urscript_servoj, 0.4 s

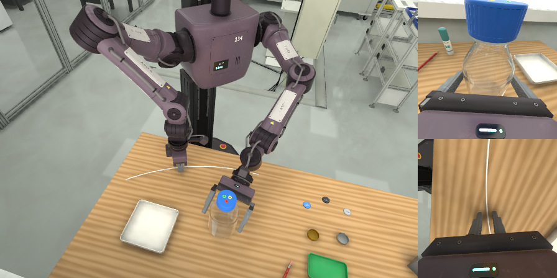R joints -27 130 4 132 -46 8 78, 344 -317 12, 0 0 -100, 94 -35 0, 22. L joints 80 -8 -107 58 -7 -8 -87, 615 -300 59, 48 -77 -42, -85 -52 -1, 110. Torso joints 675. Camera 870 -522 787, -57 35 -74, 49 87 4
servoj([-0.4761, 2.2688, 0.0731, 2.3051, -0.8037, 0.1467, 1.3587]) # right
rq_move(203) # right
servoj([1.3985, -0.1328, -1.8640, 1.0052, -0.1147, -0.1341, -1.5233]) # left
rq_move(0) # left
set_torso([0.675])

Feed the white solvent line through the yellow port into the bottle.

servoj([-0.4770, 2.2694, 0.0742, 2.3039, -0.8036, 0.1478, 1.3584]) # right
rq_move(210) # right
servoj([1.3986, -0.1329, -1.8638, 1.0052, -0.1156, -0.1339, -1.5227]) # left
